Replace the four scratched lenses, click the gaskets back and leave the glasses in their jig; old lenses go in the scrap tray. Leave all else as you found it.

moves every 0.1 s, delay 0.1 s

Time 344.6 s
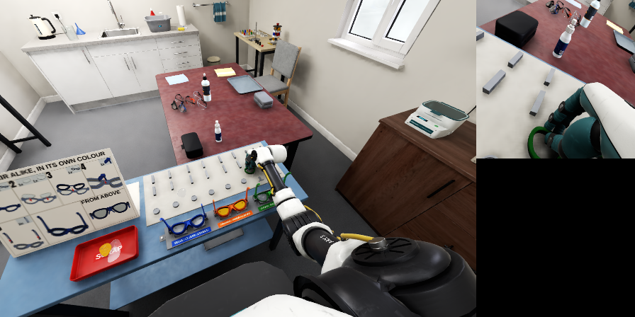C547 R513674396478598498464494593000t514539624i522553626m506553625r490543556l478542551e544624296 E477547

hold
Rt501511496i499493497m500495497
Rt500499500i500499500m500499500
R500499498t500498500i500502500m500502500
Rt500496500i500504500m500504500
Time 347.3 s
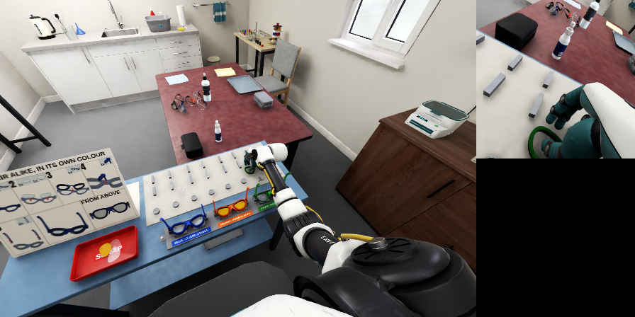C547 R513670396478598498464494593023t515527625i524566625m507566625r490540566l479539560e545624295 E477547

R502471499i500512500
R501477499
R500486499
R500493499
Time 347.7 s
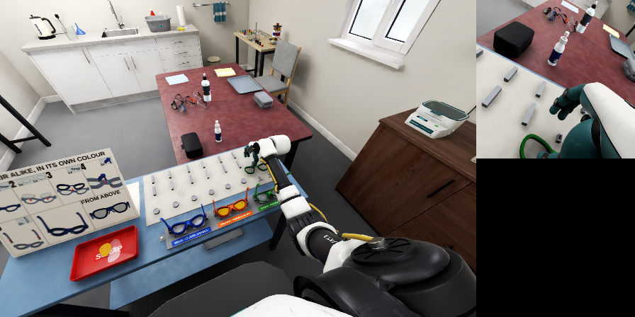C547 R514661396478598498464494593053t515513624i524581626m507581625r490540566l479539560e547624296 E477547

hold
hold
B500503498
B500513491
B500526481
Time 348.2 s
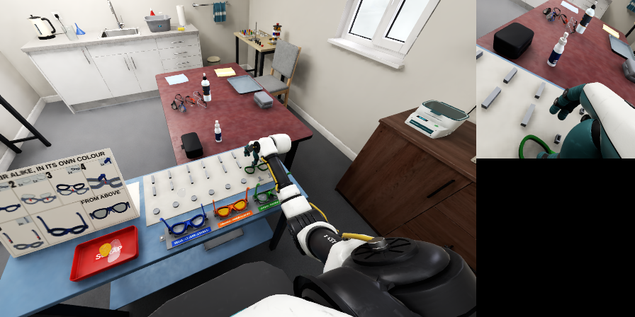C547 R514660396478598498464494593054t515512624i524581626m507581625r490540566l479539560e547623296 E477547

R495497497500500500500 B501539472
B501549465
B501556460
B502559458
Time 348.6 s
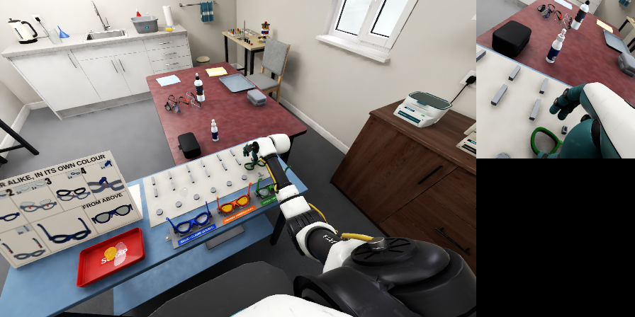C547 R512660395478597497464494593054t515512624i524581626m507581625r490540566l479539560e545624295 E477547

B502559458
B502555460
B501547466
B501537473
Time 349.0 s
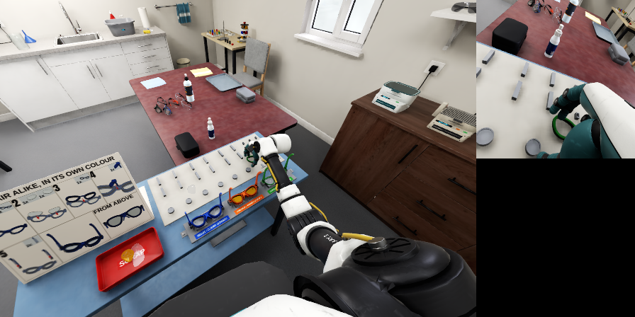C547 R514660396478597498464494593054t515512624i524581626m507581625r490540566l479539560e548623297 E477547

R502499500 B500526482
B500512492
hold
hold
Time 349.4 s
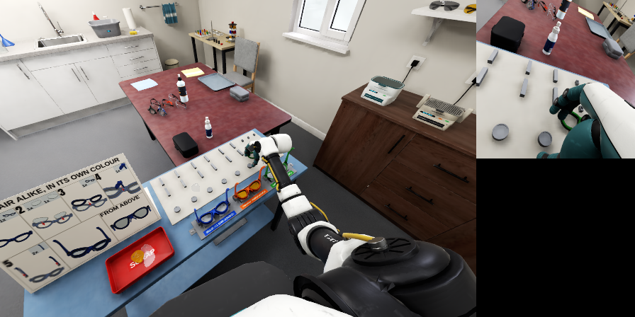C547 R516660396478598498464494593054t515512624i524581626m507581625r490540566l479539560e550623297 E477547

hold
hold
hold
hold
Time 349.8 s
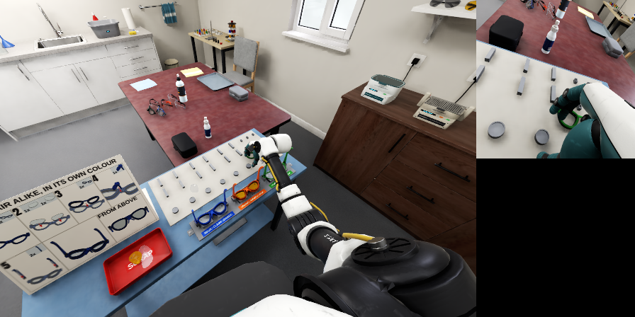C547 R514660396477597497464494593054t515512624i524581626m507581625r490540566l479539560e547623296 E477547

hold
hold
hold
hold
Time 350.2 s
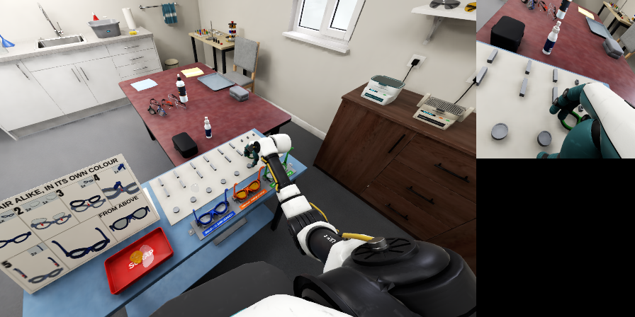C547 R514660396478597497464494593054t515512624i524581626m507581625r490540566l479539560e548623296 E477547

R510500504500496500500
R521502508501492499500
R531504505501488499500
R533505495501486500500
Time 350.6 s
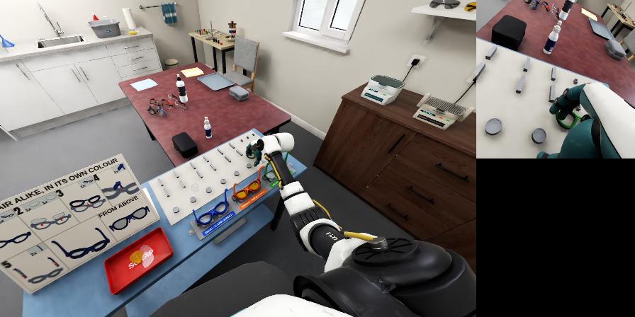C547 R517660397478597497461494592054t515512624i524581626m507581625r490540566l479539560e551621299 E477547

R533505479501485500500
R532504465501484499500
R527503461501484499500
R522502466501486499500
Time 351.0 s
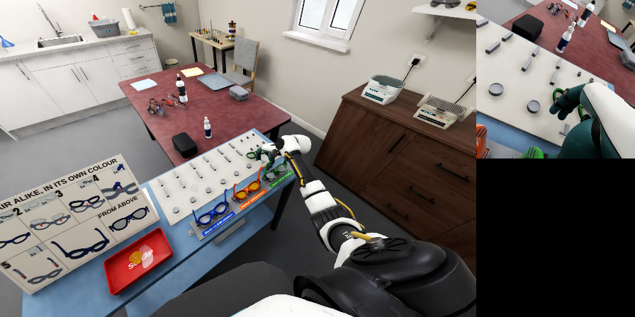C547 R530663393480598494444493583054t515512624i524581626m507581625r490540566l479539560e565619295 E477547

R513506478500490500500
R506509489500493500500
R501506496
R499502498
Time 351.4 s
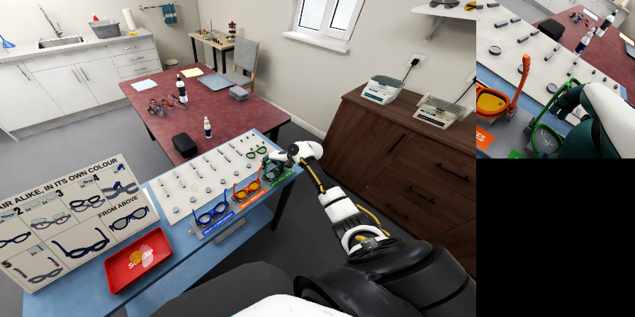C547 R537666382482598492430493571054t515512624i524581626m507581625r490540566l479539560e575617291 E477547

hold
hold
hold
R500504500
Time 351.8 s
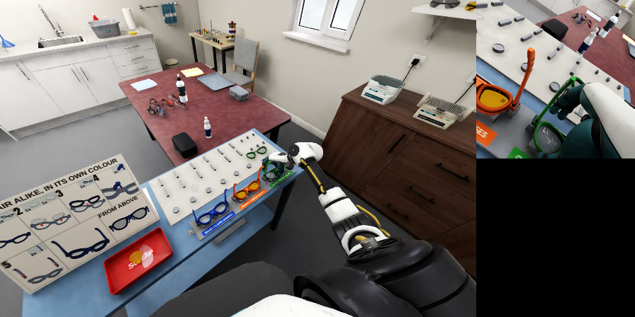C547 R538667381482598492429493570054t515512624i524581626m507581625r490540566l479539560e575617291 E477547

R501510501
R500512500499500500500
R500509499
R499504499
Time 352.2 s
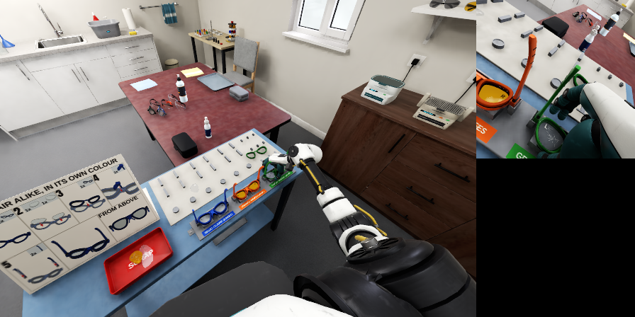C547 R538671382482598491429493570054t515512624i524581626m507581625r490540566l479539560e574618291 E477547

hold
hold
hold
Rt500506500i500495500m500495500
hold
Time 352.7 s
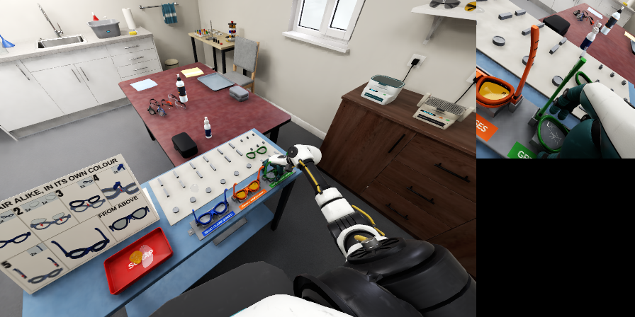C547 R538672382482598491429494570054t515512624i524581626m507581625r490540566l479539560e573618292 E477547

Rt500506500i500495500m500495500
Rt500504500i500494500m500495500
Rt499500500i500494500m500495500
Rt500499500i500499500m500498500
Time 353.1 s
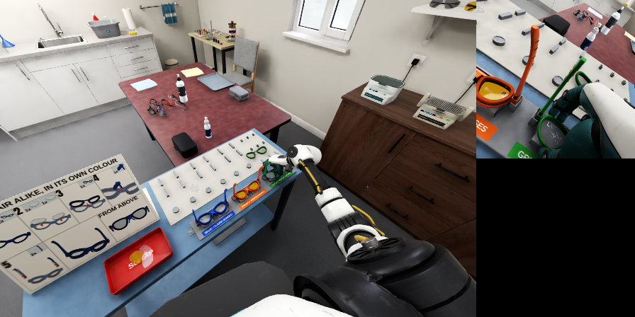C547 R538672382482598491429494570042t515518625i524576626m507575625r490540566l479539560e573618292 E477547

Rt500507499i499497499m500498499r500500499l500500499
Rt501515498i499495499m499496499r500500497l500500497
Rt502519496i499492498m499493498l501500497
Rr500500497
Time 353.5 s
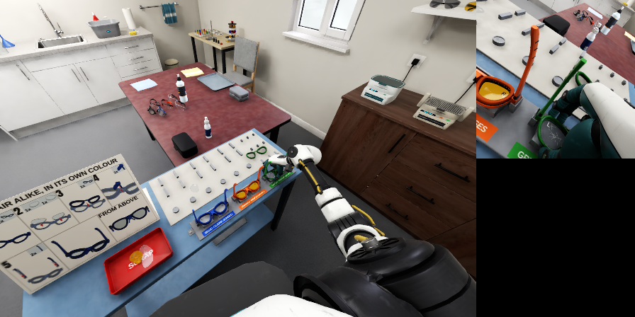C547 R538672382482598491429494570040t515519624i524574625m506574625r490540564l478539558e573618292 E477547

Rt501518496i499490498m500491497r500500497l501501498
R499497499r500500497l500500498
R499491499r500500497l500500498
R499484499m500491498r500500497l500500498
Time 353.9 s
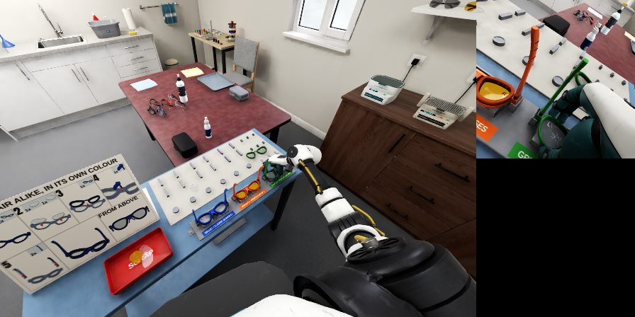C547 R538672382482598491429494570039t515520624i524574625m506573625r490540561l479540555e573618292 E477547

R500479499
R500479500r500501498l500501498
R497484503
R493488508
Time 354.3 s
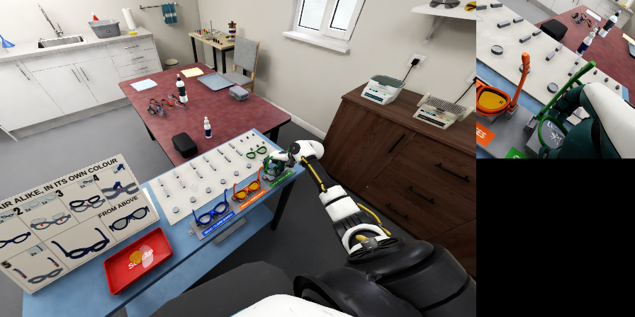C547 R538665382482598491429494570039t515520624i524574625m506574625r491540558l479541553e576617292 E477547

R487492517r499501499l500501499
R481494525
R475495528
R473495527r500501499l500500499
